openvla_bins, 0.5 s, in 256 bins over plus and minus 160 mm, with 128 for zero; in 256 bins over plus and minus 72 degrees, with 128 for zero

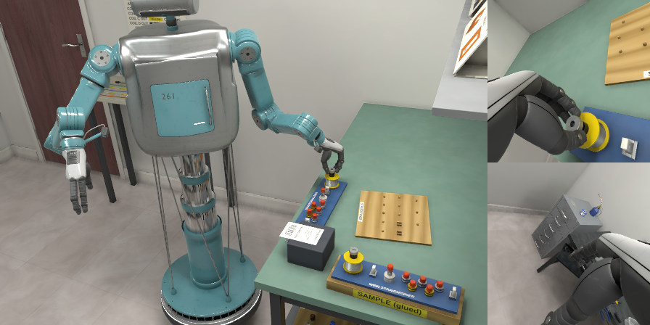R -442 97 1306, 7 87 49, 11 49 -87, 96, tips 15 -12 123, 21 106 124, 4 106 125. L 318 24 1675, 7 86 50, -90 27 -34, 19, tips 16 -28 124, 24 -61 126, 6 -63 126. Base. Camera 1778, -7 -87 -49

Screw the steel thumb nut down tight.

128 128 128 128 128 128 255 128 128 128 128 128 128 128 128 128 128 128 129 134 205 172 4 128 119 126 127 129 126 128 133 126 128 128 128
